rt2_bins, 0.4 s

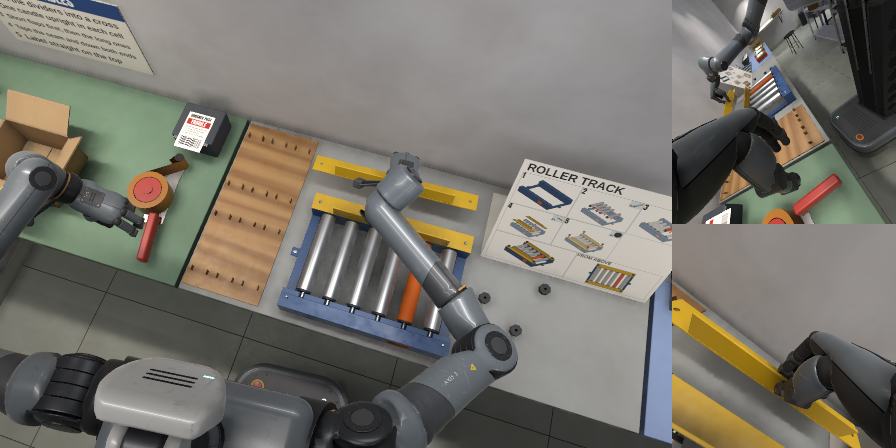R 665 -201 153, 0 0 -100, 100 -6 0, 0, tips 16 38 123, 24 52 125, 6 52 124, -13 42 57. L 400 382 210, 0 0 -100, 0 100 0, 43, tips 17 -17 124, 26 -76 125, 6 -76 125, -13 -40 66. Base. Camera 121 -177 1221, 35 8 -93, 21 -98 -1

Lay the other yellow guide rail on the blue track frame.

0 91 129 128 129 127 185 255 128 128 128 128 128 128 128 128 128 128 128 128 128 128 128 128 128 128 141 128 128 128 128 128 128 128 128 128 128 128 128 128 128 128
